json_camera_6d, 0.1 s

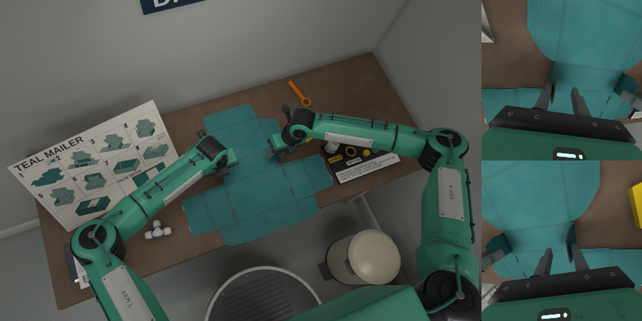R 119 -25 1189, -30 40 86, 89 -21 41, 39. L -52 31 1156, 14 27 95, 92 -38 -3, 39. Base. Camera 1163, 8 -34 -94
{"right": {"position": [0.119, -0.025, 1.189], "rotation": [-0.349, -0.890, 0.295, 0.888, -0.213, 0.408], "gripper": 0.039}, "left": {"position": [-0.052, 0.031, 1.156], "rotation": [-0.355, -0.885, 0.302, 0.924, -0.381, -0.031], "gripper": 0.039}, "base": [0.000, 0.000, 0.000]}

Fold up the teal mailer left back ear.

{"right": {"position": [0.107, -0.019, 1.192], "rotation": [-0.349, -0.890, 0.293, 0.867, -0.188, 0.461], "gripper": 0.024}, "left": {"position": [-0.041, 0.030, 1.163], "rotation": [-0.355, -0.884, 0.304, 0.913, -0.397, -0.090], "gripper": 0.024}, "base": [0.000, 0.000, 0.000]}
